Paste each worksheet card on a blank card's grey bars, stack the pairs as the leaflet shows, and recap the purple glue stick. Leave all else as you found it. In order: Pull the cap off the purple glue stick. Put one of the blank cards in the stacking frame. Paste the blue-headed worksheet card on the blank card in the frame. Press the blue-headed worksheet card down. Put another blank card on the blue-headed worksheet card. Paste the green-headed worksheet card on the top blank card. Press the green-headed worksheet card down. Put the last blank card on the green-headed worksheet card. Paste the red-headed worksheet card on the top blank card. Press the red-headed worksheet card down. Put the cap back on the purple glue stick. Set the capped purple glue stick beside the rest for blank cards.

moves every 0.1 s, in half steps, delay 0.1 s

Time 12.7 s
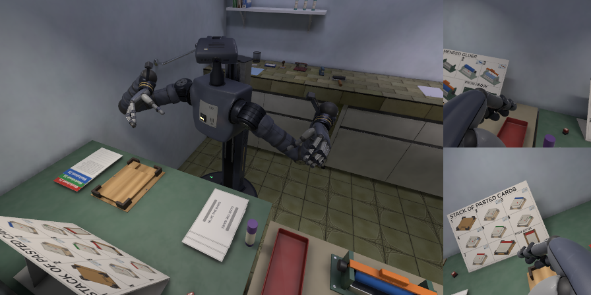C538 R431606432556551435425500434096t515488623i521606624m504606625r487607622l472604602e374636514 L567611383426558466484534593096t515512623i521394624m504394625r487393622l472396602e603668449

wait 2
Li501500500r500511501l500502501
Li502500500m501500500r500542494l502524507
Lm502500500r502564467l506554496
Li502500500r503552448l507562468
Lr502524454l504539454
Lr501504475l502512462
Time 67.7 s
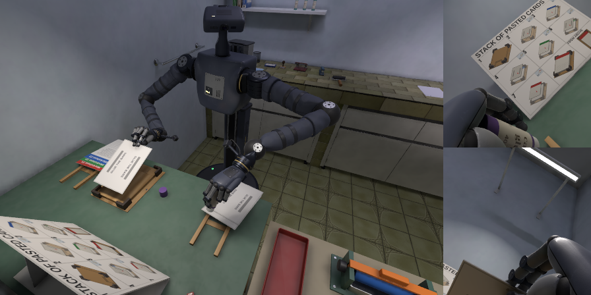C538 R415638428476509403500400491000t514539624i523551625m504551625r490543556l478542551e390641547 L497643358469590469563544564023t515471624i524434624m506433625r490457556l478458551e600596421

R497528503493496515500
R497532501495496509500
R499534502496498505500
R500532500
R502528501t500517494i498490496m501489494
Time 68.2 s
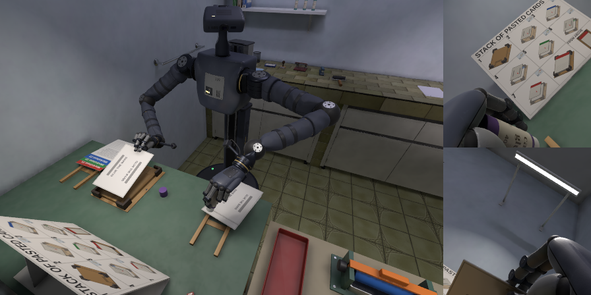C538 R414646429478502402510401496000t514539624i523551625m504551625r490543556l478542551e391642545 L497643358469590469563544564023t515471624i524434624m506433625r490457556l478458551e600596421

R502522501499500502500
R501520503
R502520501497500501500m497491495
R506518500496500501500
R509516499496500501500
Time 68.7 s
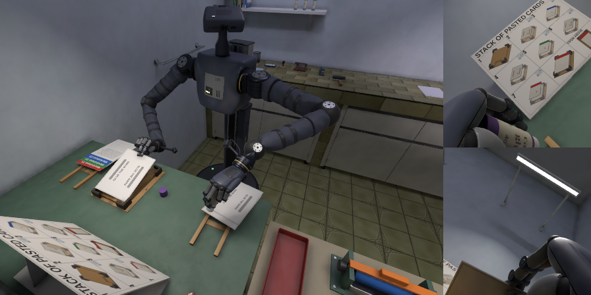C538 R415652429479500402511401497000t514539624i523551625m508551626r490543556l478542551e393645544 L497643359469590469563544564023t515471624i524434624m506433625r490457556l478458551e600596421

R507510498i498491496m498489494
R504506499
R500510500495502496500
R499518502491504490500
R501522503490504486500
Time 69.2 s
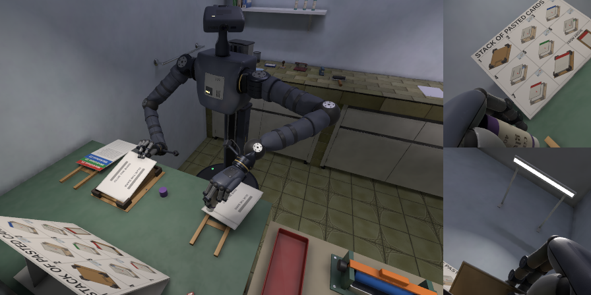C538 R416655428478497403509400501000t513539624i523551625m504551626r490543556l478542551e395647542 L497643359469590469563544564023t515471624i524434624m506433625r490457556l478458551e600596421

R501522503492504487500 Lt502485496i498508498m499506498
R500516500502502488500
R496510499517502489500
R494506498523500489500
R494506498522500491500 Lt502491498i499506499m500504499
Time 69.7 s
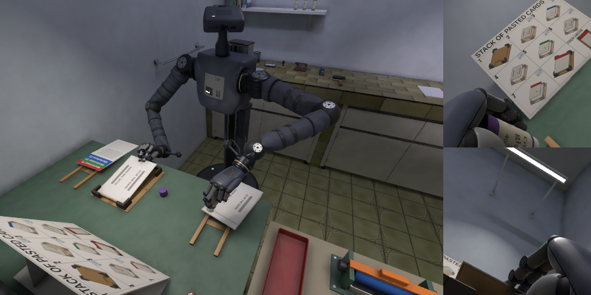C538 R415660428475503403497400498000t513539624i523551625m504551625r490543556l478542551e399651541 L497643358469590469563544564023t515471624i524434625m505433625r490457556l478458551e600596421

R498504499515500494500
hold
Lt500490497m501503499
hold
R498500499t501514495i499494498m501491495
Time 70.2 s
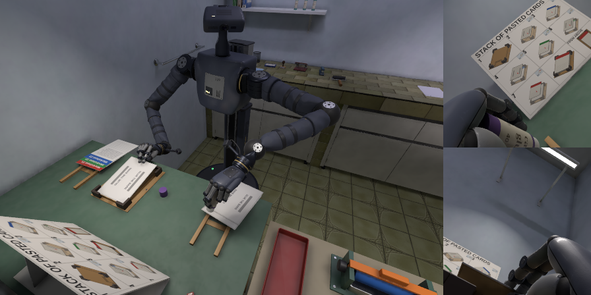C538 R415661428475512404493401489000t513539624i523550625m504551625r490543556l478542551e397649544 L497643358469590469563544564023t516472624i523434625m506433625r490457556l478458551e600596421

R496500499511500498500t500505498i500498499m501497498
R497500497522500497500t500499500i500501500m500501500
R497498497529500495500t500498500i500502500m499502500e478478514
R496500494529500495500t500497500i500504500m499504500
R496502492529498495500t500497500i500505500m499505500
